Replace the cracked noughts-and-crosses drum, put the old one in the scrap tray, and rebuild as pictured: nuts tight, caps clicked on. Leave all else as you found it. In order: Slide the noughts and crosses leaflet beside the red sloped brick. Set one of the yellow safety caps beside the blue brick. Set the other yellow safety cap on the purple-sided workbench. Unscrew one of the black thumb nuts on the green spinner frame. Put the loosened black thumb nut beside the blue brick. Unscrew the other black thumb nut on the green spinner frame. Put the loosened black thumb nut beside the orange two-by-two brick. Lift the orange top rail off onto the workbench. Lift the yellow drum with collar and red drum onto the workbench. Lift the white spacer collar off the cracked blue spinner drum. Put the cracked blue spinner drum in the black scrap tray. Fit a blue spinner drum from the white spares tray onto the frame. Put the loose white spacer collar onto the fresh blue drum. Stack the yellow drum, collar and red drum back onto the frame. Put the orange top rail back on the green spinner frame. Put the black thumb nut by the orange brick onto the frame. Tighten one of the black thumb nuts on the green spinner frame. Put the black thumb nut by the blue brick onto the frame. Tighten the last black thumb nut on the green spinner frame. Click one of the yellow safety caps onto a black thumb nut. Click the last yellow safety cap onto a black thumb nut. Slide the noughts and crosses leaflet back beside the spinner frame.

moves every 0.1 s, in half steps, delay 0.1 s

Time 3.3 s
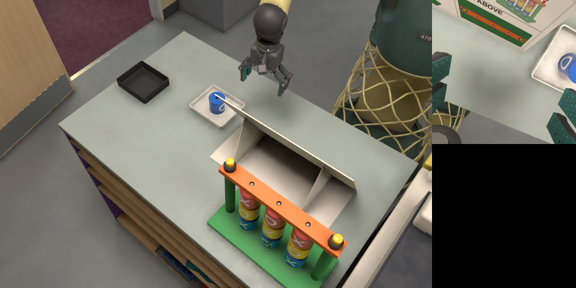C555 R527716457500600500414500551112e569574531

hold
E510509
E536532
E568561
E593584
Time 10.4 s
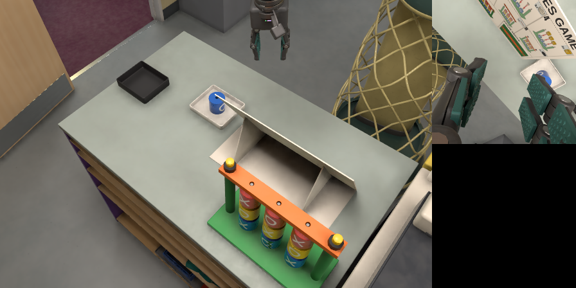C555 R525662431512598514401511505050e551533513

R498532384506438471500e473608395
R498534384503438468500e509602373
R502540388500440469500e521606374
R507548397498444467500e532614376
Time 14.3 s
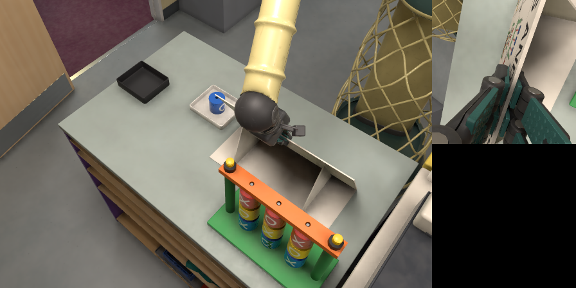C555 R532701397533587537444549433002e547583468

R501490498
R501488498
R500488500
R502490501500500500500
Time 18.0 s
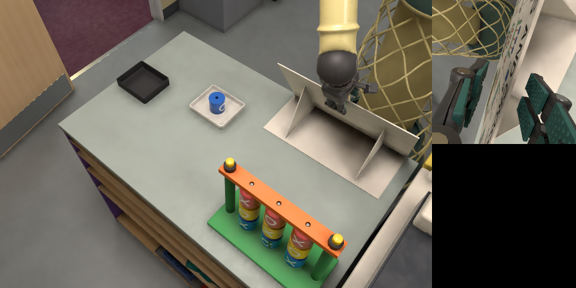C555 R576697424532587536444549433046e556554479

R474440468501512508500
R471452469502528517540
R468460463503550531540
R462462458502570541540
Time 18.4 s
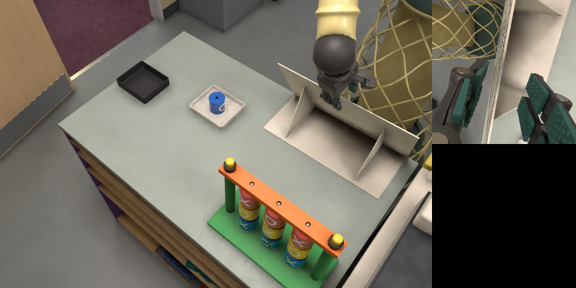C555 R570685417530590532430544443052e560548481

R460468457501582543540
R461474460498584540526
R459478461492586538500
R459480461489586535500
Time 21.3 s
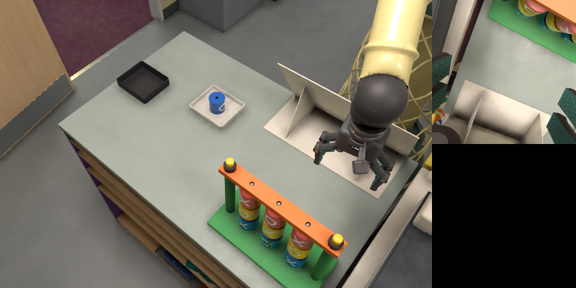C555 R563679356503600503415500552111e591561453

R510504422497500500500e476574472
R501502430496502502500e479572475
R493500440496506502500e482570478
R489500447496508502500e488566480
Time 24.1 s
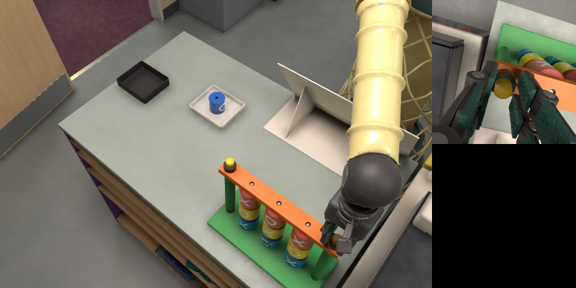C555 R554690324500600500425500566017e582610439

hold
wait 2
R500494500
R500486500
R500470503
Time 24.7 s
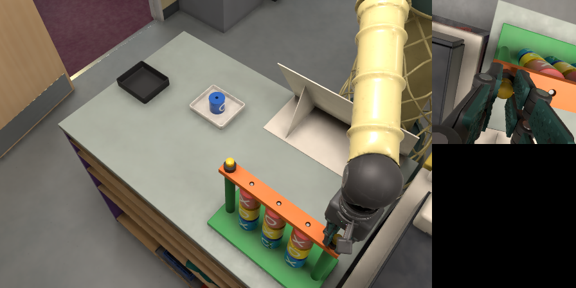C555 R554690324500600500425500566015e582610439

R501460511502498501500
R503474534
R504494558500500500500
R503514581e447392555
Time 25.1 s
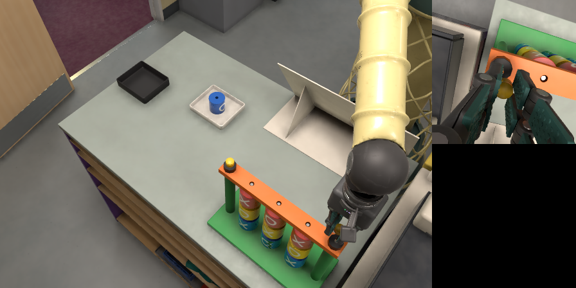C555 R555684329499600500424499565015e580600441

R505530595e448410556
R505546600e456428550
R505562600e464446543
R506576596e469466534
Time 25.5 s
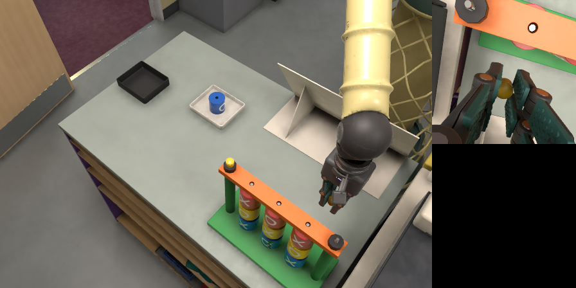C555 R556693349499600499424500565015e570579453

R506582590e475482524
R504588586e479496516
R505592582e482506509
R504596576e486516501
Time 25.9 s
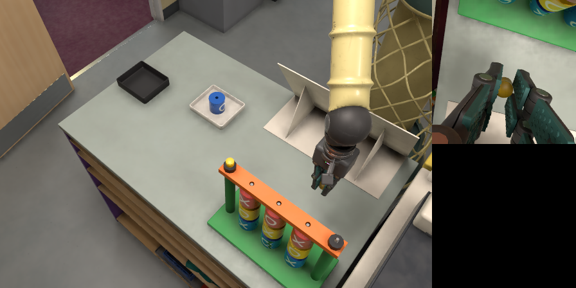C555 R558711369500600500424500565015e565574459

R504598571e488524495
R504598568e489532491
R505596563e493536489
R504592558e496540486
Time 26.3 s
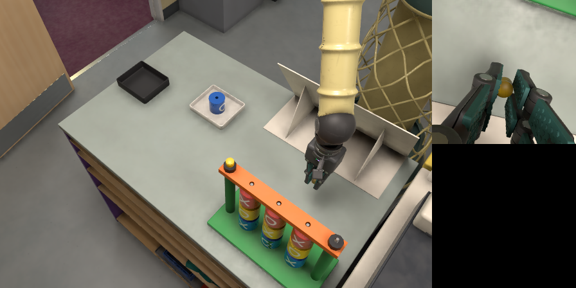C555 R558733384500600500424500565015e562579458

R503590549e498546483
R502578533e500548482
R502566517e500546484
R501544506
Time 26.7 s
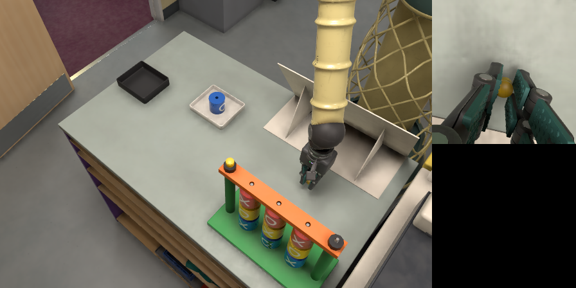C555 R559751393500600500424500565015e561589455

R502528501499500502518
R502512501
hold
hold
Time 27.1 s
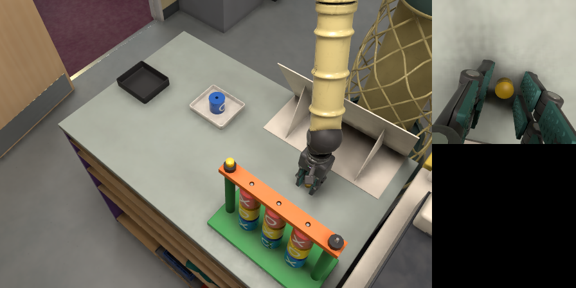C555 R559756394499600500424500565033e562595453

R500500500
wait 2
R503484500501500498500
R503466500
R494440495
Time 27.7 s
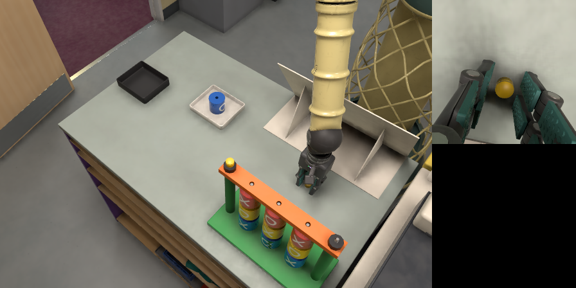C555 R559755394500600500424500565033e561594453

R482422493500500500504
R463406485
R448402481e465450546
R441400477
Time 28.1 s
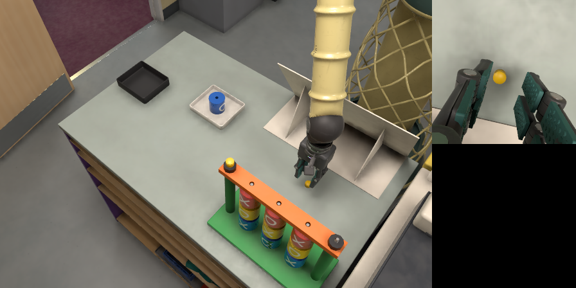C555 R555740392500600500424500565037e559582458

R438404477
R438402475
R438404475
R436404473e474476538
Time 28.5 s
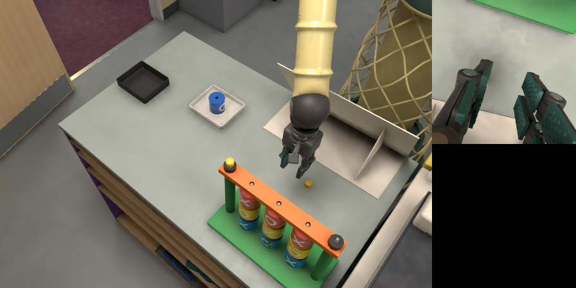C555 R542718387500600500424500565037e553573468

R435406475
R432408475
R428410471
R425418469
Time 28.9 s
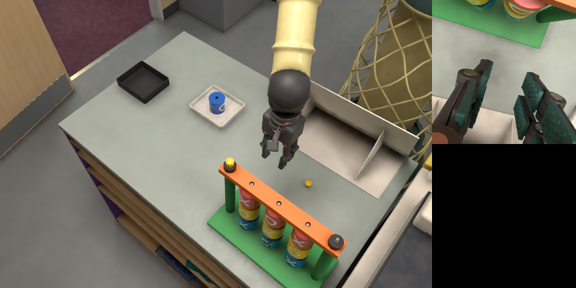C555 R528698382500600500424500565037e548568476

R419428466
R412448466
R415470468e482548487
R435490475
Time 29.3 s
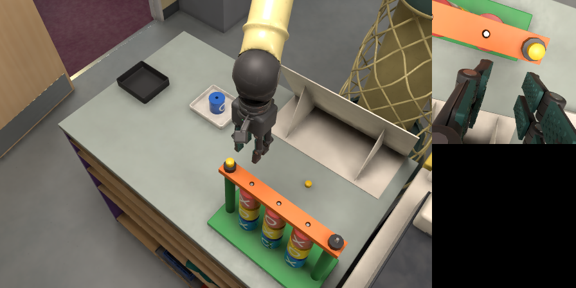C555 R510682375500600500424500565037e545571476

R460502482
R484504492
hold
hold
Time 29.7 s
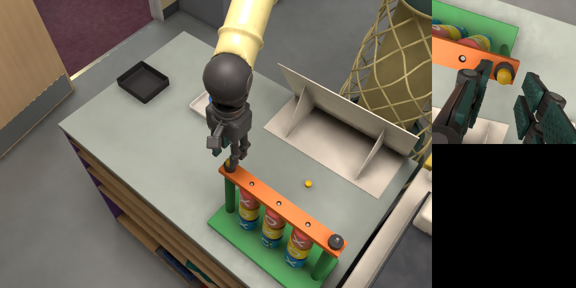C555 R500681372501600501424500565037e543579474

hold
R500502500
hold
hold
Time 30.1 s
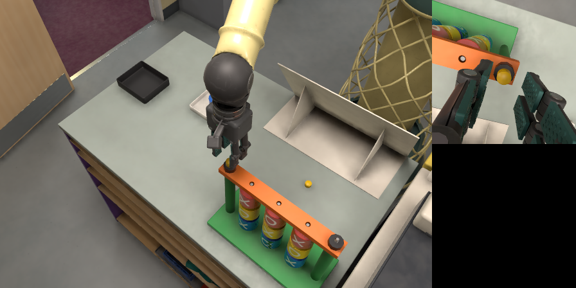C555 R500681372500600500424500565037e543579474

R501500498
hold
hold
hold
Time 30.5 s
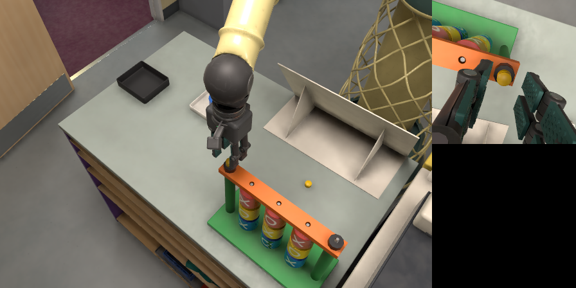C555 R500681371500600500424500565037e543579474

hold
R500508503
R502518504
R502530504
R502536501
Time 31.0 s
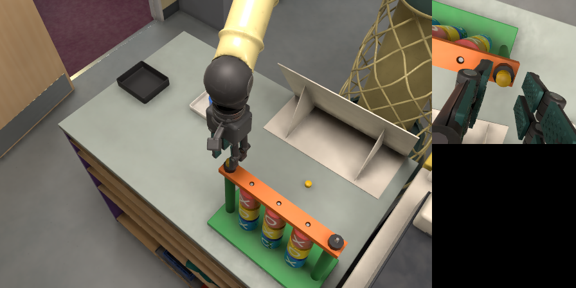C555 R500683372500600500424500565037e543580474

R501532498
R503524500
R503512500
hold
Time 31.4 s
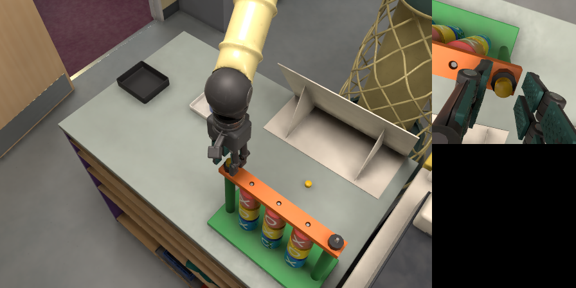C555 R500690372500600500424500565037e543583472

hold
R502498501500500500462
hold
hold
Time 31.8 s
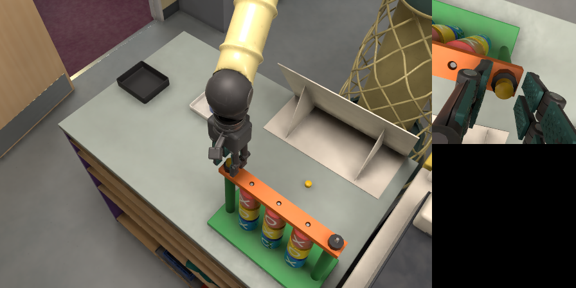C555 R500691372500600500424500565034e543583472

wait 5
R502498501
R502496501
hold
hold
R502490501
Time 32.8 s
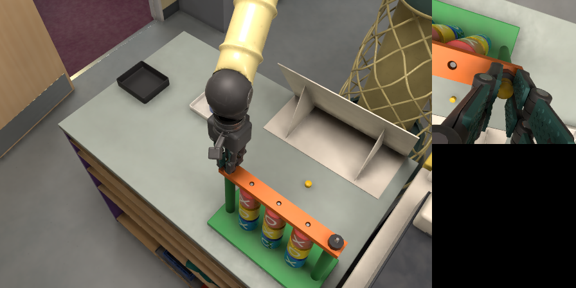C555 R500691372500600500424500565015e543583472

R502482501
R500466503499502502500
R498464509500504500500
R486474520500510500500
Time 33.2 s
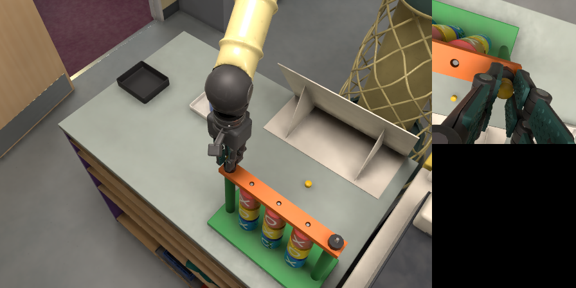C555 R500687372500600500425500566015e543581473

R472494537500520500500e481486526
R457524555500530500500e472494534
R447548570500540500500
R454572571500546500500
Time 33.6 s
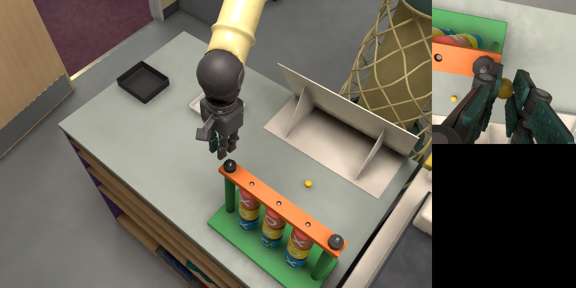C555 R494686380500600500435500576015e540578479

R470590564500548500500
R491604552500548500500
R504608542502548501500e493532489
R515612536502546501500
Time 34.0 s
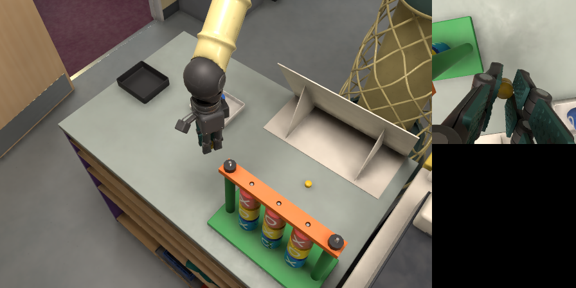C555 R488705394500600500465500594015e535581482

R521614528500544500500
R525612523500542500500
R525606520500538500500
R522600518499532502500
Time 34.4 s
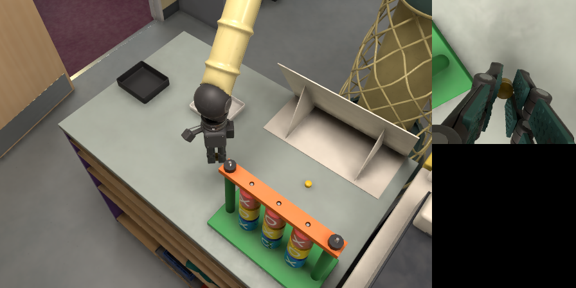C555 R491730400500600501499499600015e536591476

R517594514499528502500e504556480
R510580510500518500500
R506562505500508500500
R503538500
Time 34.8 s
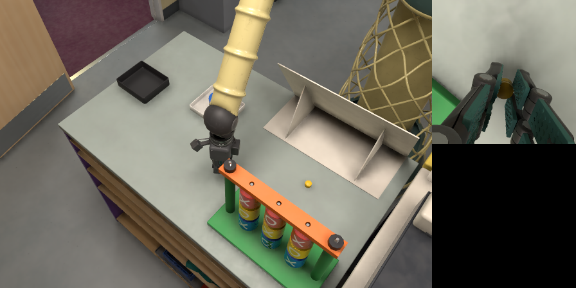C555 R495750404500600501519499598015e537603471

R503522500499500502518
R502510501
R502502501
hold
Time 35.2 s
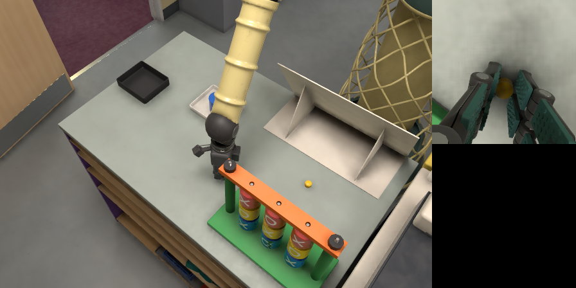C555 R495756404500600500520500598029e537608470

hold
hold
R501482498
R500460497500502500500
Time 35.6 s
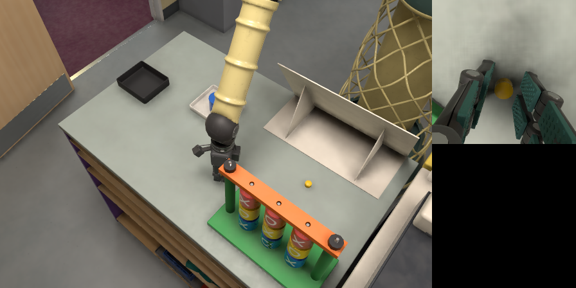C555 R495756404500600500520500598033e537608470

R501426496500512500500
R502400494500526500512
R503380490500540500500e522408508
R504374485501550498500e528410507
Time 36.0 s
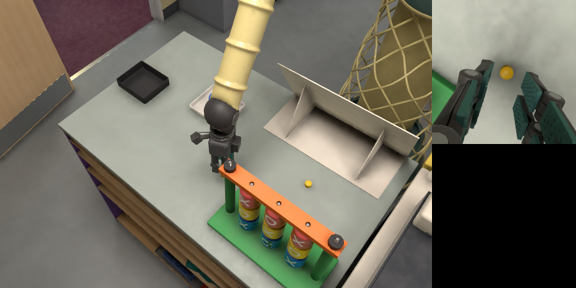C555 R495739402499600500533501594043e539596471

R503372484501556498500e537412502
R503374481501560498500e545418499
R506376474503564500500e552428494
R508378462503568500500
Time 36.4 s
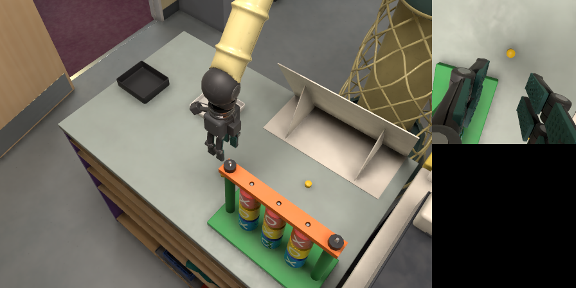C555 R496712399500600500569500572045e547576472

R511388446500574500500
R513402428500576500500
R516430412503572500500
R518458409503562500500
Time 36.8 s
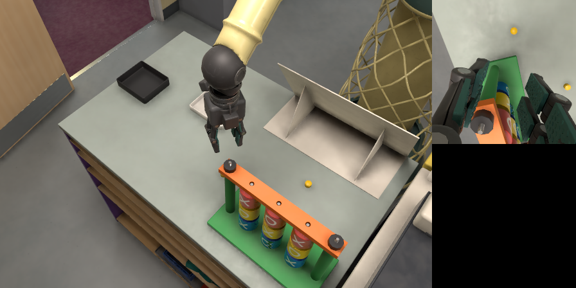C555 R498689386500600500597500525045e560567466

R514482426500544500500
R508496452499526502500
R504500480499512502500
hold
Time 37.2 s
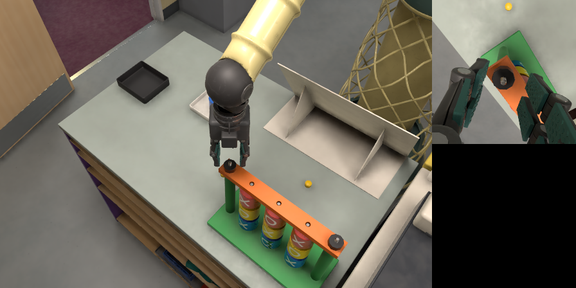C555 R500685372500600500600500496045e567575457

hold
hold
hold
hold
hold
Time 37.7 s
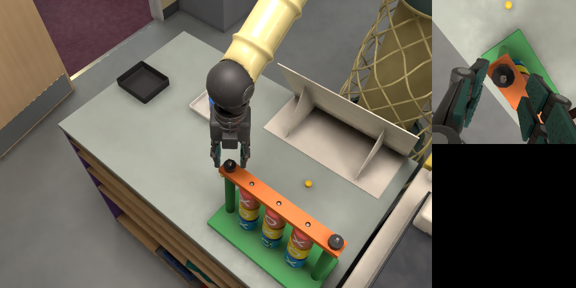C555 R500685372499600500600501496045e568575456

R499498502
hold
R500500500
hold
hold
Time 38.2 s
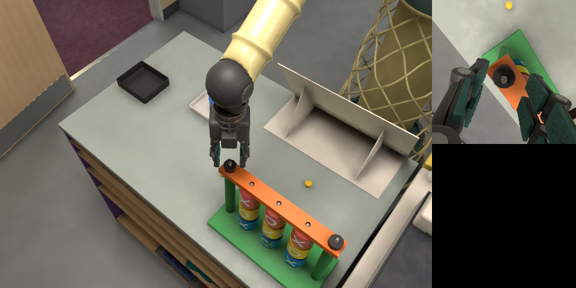C555 R500685372499600500600501496045e568575456

R501508498
R501520498
R500532500
R500538500
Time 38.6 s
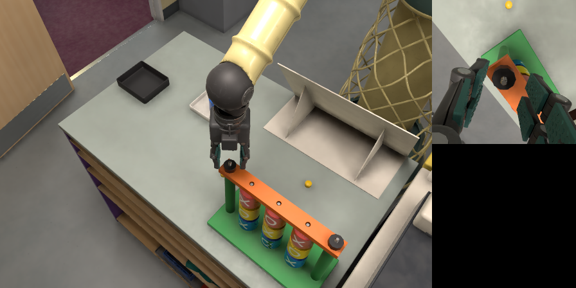C555 R500687372499600500600501496045e567577456

R502534501
R502524501e490512500
R502510501
hold
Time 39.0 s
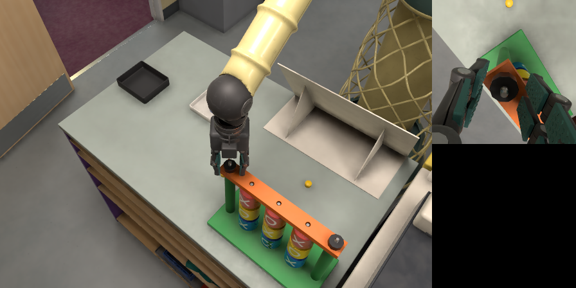C555 R500694372500600500600500496045e566580455

hold
R501500498500500500460
R501500498500500500460
R500500500500500500460
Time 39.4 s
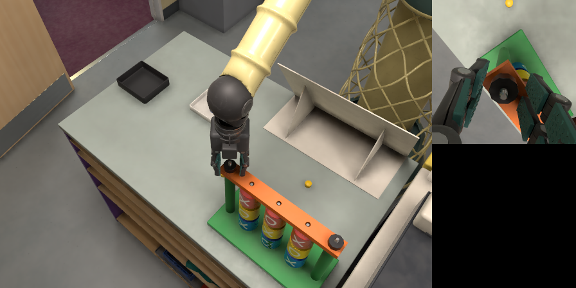C555 R500695372499600500600501496045e566580455

R500498500500500500468
hold
hold
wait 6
R503498500500472500500
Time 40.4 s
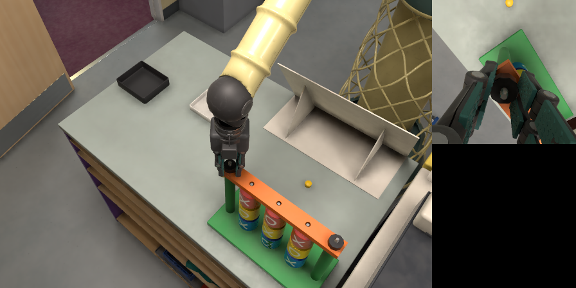C555 R500695372500600500600500496027e566581455

R503498500500440500500
R503498500500416500500
R502498501498400499500
R502498501498394499500
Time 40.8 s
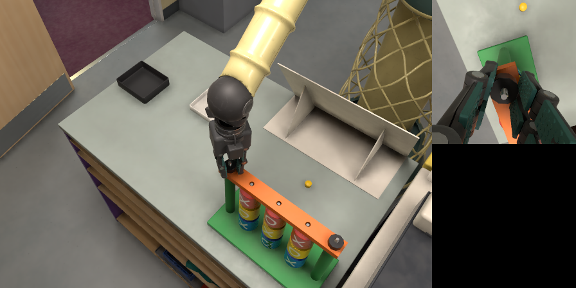C555 R500695372499600500594501534026e563580457

R502498501501394498500
R503496500501394498500e463506526
R501496498500394500500
R501496498501392498500
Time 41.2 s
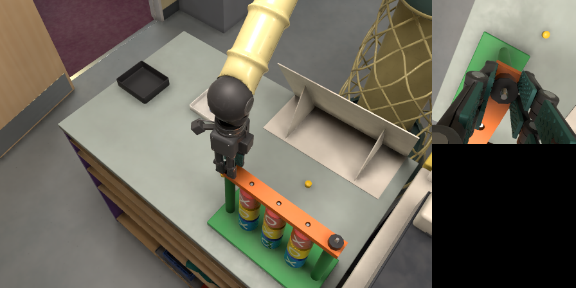C555 R500695372499600500541500591026e556580462

R501496498501394498500
R501496498500394500500
R501496498500394500500e464514525
R501496498501392498500
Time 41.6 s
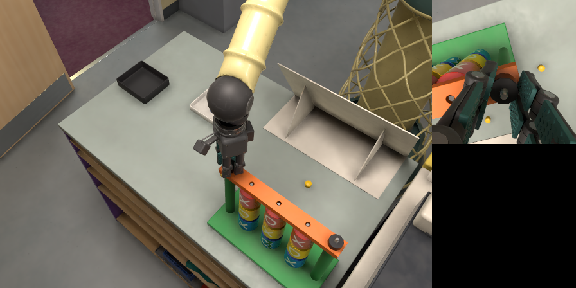C555 R500695372499600500463500593026e549582467

R501496498500394497500
R501496498498392499500
R501496498498394499500
R501496498498394499500
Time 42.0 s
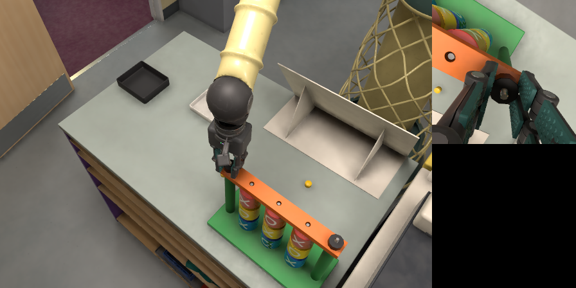C555 R500695372499600501407499537026e543586471

R501496498498394499500e472518521
R501496498498392499500
R501496498498392499500
R501496498500394497500
